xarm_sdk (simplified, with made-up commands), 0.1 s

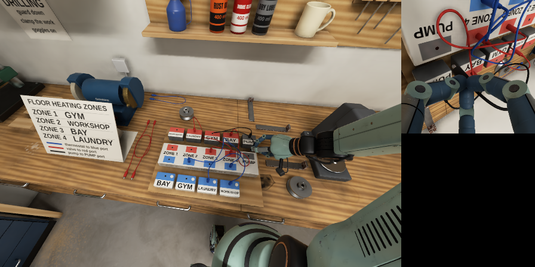R 368 27 150, 34 58 -74, 38 63 68, 0, tips 0 -10 145, 8 2 143, -7 2 143. Base. Camera 41 219 675, 57 7 -82, 13 -99 0
arm.set_servo_cartesian([367.6, 27.4, 150.1, 137.4, -0.4, 149.2])
arm.set_gripper_position(3)
arm.move_thumb(0.0, -9.7, 145.4)
arm.move_index(7.5, 1.7, 142.6)
arm.move_middle(-7.0, 1.8, 142.7)
base.move(0.0, 0.0, 0.0)

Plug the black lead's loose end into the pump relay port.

arm.set_servo_cartesian([365.9, 28.6, 129.9, 137.3, -0.4, 149.8])
arm.set_gripper_position(0)
arm.move_thumb(0.0, -1.9, 141.2)
arm.move_index(-8.5, -4.1, 131.2)
arm.move_middle(8.2, -4.6, 132.2)
base.move(0.0, -0.1, 0.0)
